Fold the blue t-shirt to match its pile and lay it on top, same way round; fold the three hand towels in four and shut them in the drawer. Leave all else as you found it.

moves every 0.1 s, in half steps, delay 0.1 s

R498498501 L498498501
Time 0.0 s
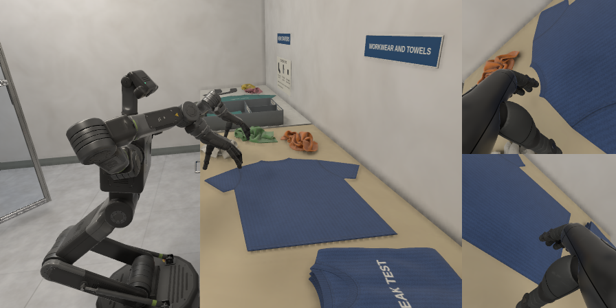C522 R487608497500600500599500512096t515488623i521606624m504606625r487607622l472604602e409558435 L501622607500600500401500488096t515512623i521394624m504394625r487393622l472396602e444601671

R507488492500506500500 L493484520501492497500
R522476474499516498500 L485460547504482495500
R532464462498522496500 L480442568505474493500e471466525
R534462458498524496500 L477438574507472492500e463452527
R537462459499524498500 L478438576507470492500e455442529
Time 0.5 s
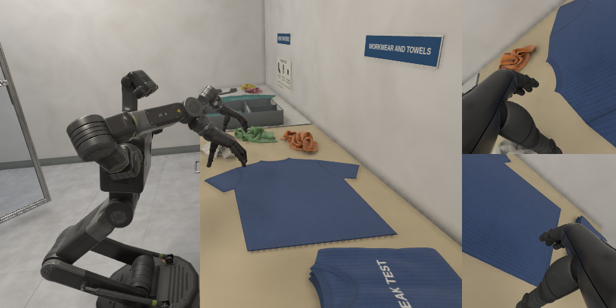C522 R493602490501600499600499499096t515488623i521606624m504606625r487607622l472604602e409556437 L498613618504600503404505473096t515512623i521394624m504394625r487393622l472396602e438595675

R537464459499526498500 L480440575507470492500e446432530
R537464459498526496500 L480440572507470492500e449436523
R536462457498524496500 L479440573507470492500e449446519
R536462457500524496500 L477438574507472492500e449448514
R535464460498524496500 L479440573507472492500e446450514
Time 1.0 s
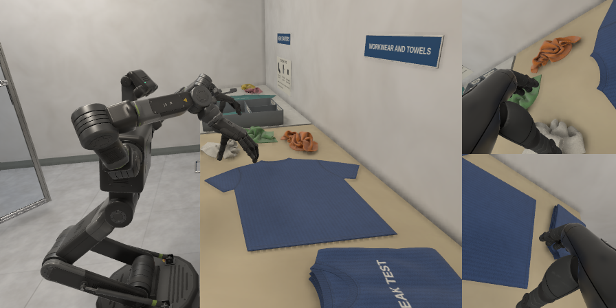C522 R503593480503600499597497477096t515488623i521606624m504606625r487607622l472604602e411550442 L493598637509599511415514449096t515512623i521394624m504394625r487393622l472396602e425580681

R537460459498524496500 L479436573507470492500e450452509
R535462460498524496500 L479440573507470492500e453456505
R536464457498526496500e525490516 L479440573507472492500e454458503
R536464457498526496500e532500512 L479440573507472492500e462470502
R536462457500524496500e533498514 L479438571507470492500e473480501
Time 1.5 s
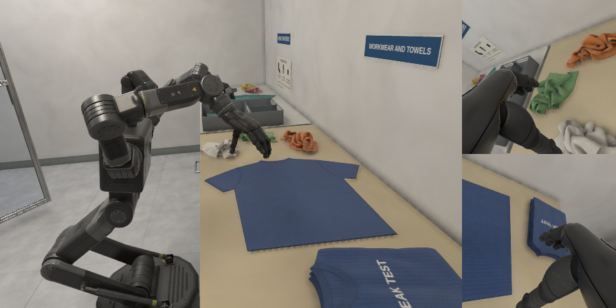C522 R513584469504600497590495456096t515488623i521606624m504606625r487607622l472604602e417547447 L488583657513597519432523430096t515512623i521394624m504394625r487393622l472396602e413569683

R536462457498524496500e535500513 L479442571507470492500
R537462459498524496500e538500516 L480440572507470492500
R537464459499524498500e542506514 L479440573507472492500
R536464457498524496500e544504517 L479438573507472492500e484482495
R536462457498524496500e545506519 L478440572507470492500e480474493
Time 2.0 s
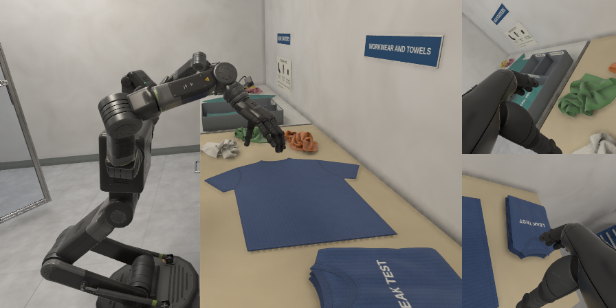C522 R523575458506600495578493438096t515488623i521606624m504606625r487607622l472604602e427547451 L483568675514595528454531417096t515512623i521394624m504394625r487393622l472396602e408566683

R524470469498518496500e535506515 L483454553506478494500e485478493
R512486484499510498500 L491476525e493488495
L498494505502498499500
L497498499
R496496500 L497498499
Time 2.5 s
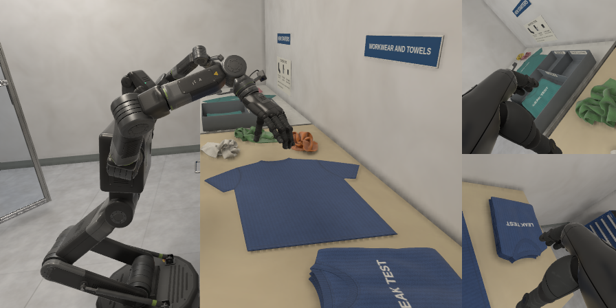C522 R527572454506600494573491432096t515488623i521606624m504606625r487607622l472604602e432548453 L481562683513594531463534413096t515512623i521394624m504394625r487393622l472396602e406563681

hold
hold
R497498499
R496496500 L497496499
hold
hold
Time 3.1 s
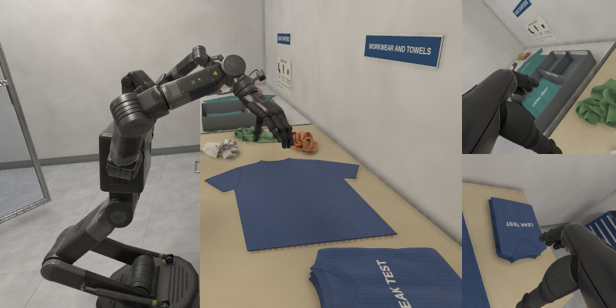C522 R526571454506600494573491432096t515488623i521606624m504606625r487607622l472604602e431548453 L481562683513594531463534414096t515512623i521394624m504394625r487393622l472396602e406563681

R497498499 L497498499
hold
R494500497500498500500 L497500495
R469516481500486496500 L496512472498510501500
R441532464498474492500 L495524446496518502500
R421542452499466489500 L494530430496524505500
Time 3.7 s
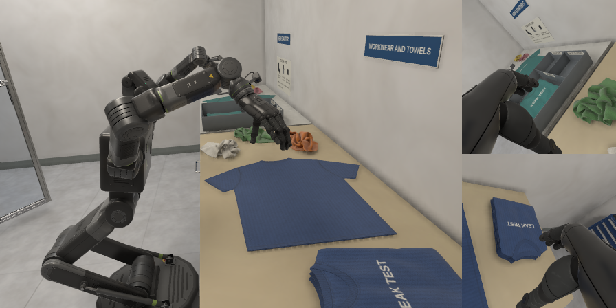C522 R521575451509599493578489439096t515488623i521606624m504606625r487607622l472604602e424552445 L481565678514595529457533416096t515512623i521394624m504394625r487393622l472396602e406564682

R419544453497464490500 L494530426494524506500e501502502
R422546454497464490500 L496534429494524506500e500500500
R427546458497466490500 L497534433494524506500
R430544459498468492500 L497532436494524506500
R431540462496468493500 L498530437493524504500
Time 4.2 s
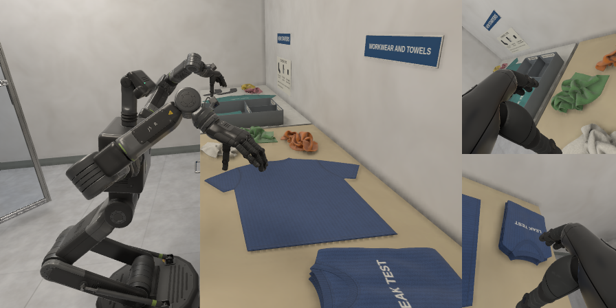C522 R502586439521598496591479465096t515488623i521606624m504606625r487607622l472604602e409588423 L480573659516596522439527425096t515512623i521394624m504394625r487393622l472396602e407565682

R431540462496466493500e547700499 L498530437493524504500
R427544458496466493500e546676521 L497534436494524506500
R423548451496466493500e524640530 L497534433494524506500
R424548453496466493500e494604526 L496532434493524504500
R422546454496464493500e468576517 L495532432493524504500
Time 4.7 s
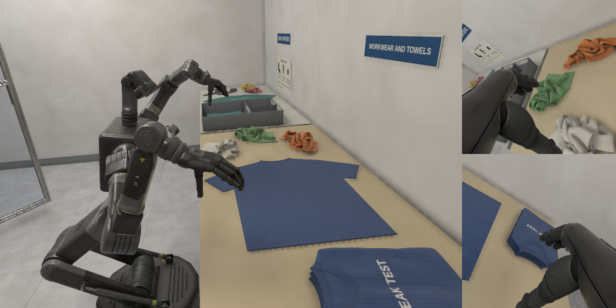C522 R485598429531595501595469495096t515488623i521606624m504606625r487607622l472604602e417630427 L480582642516598514424521439096t515512623i521394624m504394625r487393622l472396602e410565681

R420546455494466494500e449556512 L495534432493526504500
R428550464498466492500e448552513 L494538430494524506500
R440556478501466490500e448552517 L492546427495522507500
R448564485504466491500e447548520 L491552425498520508500
R450564488506464490500e443540520 L490552423498520508500
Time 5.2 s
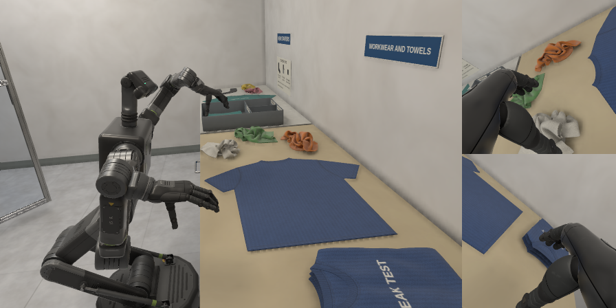C522 R469612421538592511589461523096t515488623i521606624m504606625r487607622l472604602e405645432 L478593622512599507412514455096t515512623i521394624m504394625r487393622l472396602e417564678

R450564488506466490500e442532518 L488550424498520508500
R450562488506466490500e441526517 L488552424496520509500
R450562488506466490500e441516514 L489552426495520507500
R453564489506466490500e440508512 L491552425495522507500
R453564489506466490500e443500508 L490552423495522507500
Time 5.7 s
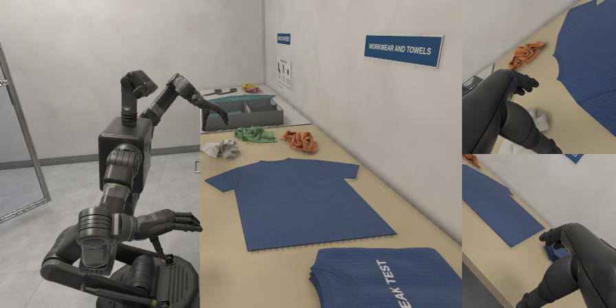C522 R457628418541587528574451546096t515488623i521606624m504606625r487607622l472604602e390651436 L476606602507600503404507471096t515512623i521394624m504394625r487393622l472396602e427563671

R452564487506466490500e447492504 L490552423498520508500
R450566488506464490500e453486501 L490552423498520508500
R453562489506466490500e460480497 L489550426498520508500
R469542494503478494500e475484496 L493534449496514505500
R487516498501490497500e489490497 L496514480
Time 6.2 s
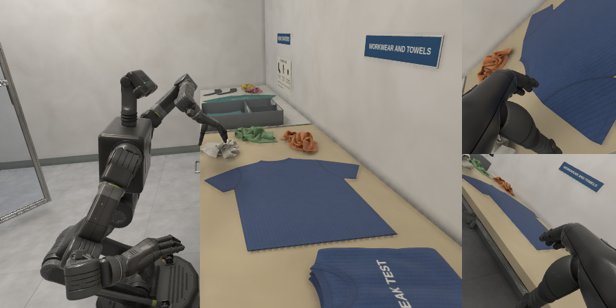C522 R445644416538582543554442561096t515488623i521606624m504606625r487607622l472604602e379648437 L473619583500600501401500488096t515512623i521394624m504394625r487393622l472396602e439563659

R497500504
L500498504
hold
hold
hold
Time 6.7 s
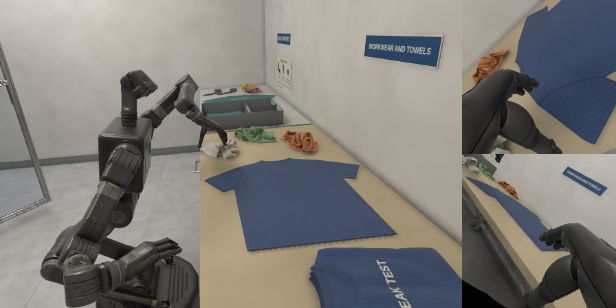C522 R445644416538582544553442562096t515488623i521606624m504606625r487607622l472604602e378648436 L473619583500600500401500488096t515512623i521394624m504394625r487393622l472396602e440563659

R504498503 L502500504
hold
R504498503
hold
hold
